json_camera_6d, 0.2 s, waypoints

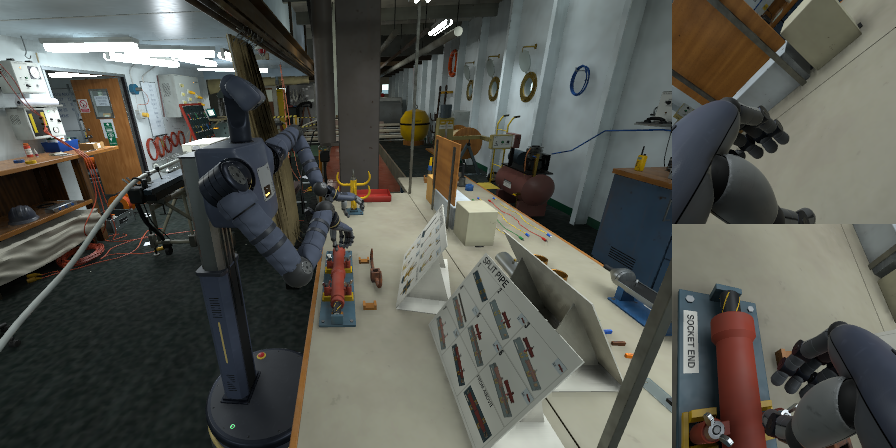R 14 95 1360, 4 93 36, 58 -31 76, 22, tips 15 28 124, 21 65 126, 4 66 125, -12 66 122, -28 68 109. L 97 -60 1628, 39 76 52, -90 44 3, 63, tips 15 -8 124, 20 -86 125, 4 -86 125, -12 -87 121, -27 -88 110. Base. Camera 708, -3 -93 -37
{"right": {"position": [0.014, 0.095, 1.360], "rotation": [-0.816, -0.178, 0.550, 0.577, -0.310, 0.756], "gripper": 0.022, "thumb": [0.015, 0.028, 0.124], "index": [0.021, 0.065, 0.126], "middle": [0.004, 0.066, 0.125], "ring": [-0.012, 0.066, 0.122], "little": [-0.028, 0.068, 0.109]}, "left": {"position": [0.097, -0.060, 1.628], "rotation": [0.208, 0.476, -0.855, -0.898, 0.440, 0.026], "gripper": 0.063, "thumb": [0.015, -0.008, 0.124], "index": [0.020, -0.086, 0.125], "middle": [0.004, -0.086, 0.125], "ring": [-0.012, -0.087, 0.121], "little": [-0.027, -0.088, 0.110]}, "base": [0.000, 0.000, 0.000]}

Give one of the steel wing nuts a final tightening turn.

{"right": {"position": [0.033, 0.095, 1.360], "rotation": [-0.936, -0.100, 0.337, 0.350, -0.349, 0.869], "gripper": 0.023, "thumb": [0.015, 0.028, 0.124], "index": [0.021, 0.065, 0.126], "middle": [0.004, 0.066, 0.125], "ring": [-0.012, 0.066, 0.122], "little": [-0.028, 0.068, 0.109]}, "left": {"position": [0.098, -0.061, 1.628], "rotation": [0.216, 0.479, -0.851, -0.896, 0.443, 0.021], "gripper": 0.064, "thumb": [0.015, -0.007, 0.124], "index": [0.020, -0.086, 0.125], "middle": [0.004, -0.086, 0.126], "ring": [-0.012, -0.087, 0.122], "little": [-0.028, -0.091, 0.108]}, "base": [0.000, 0.000, 0.000]}
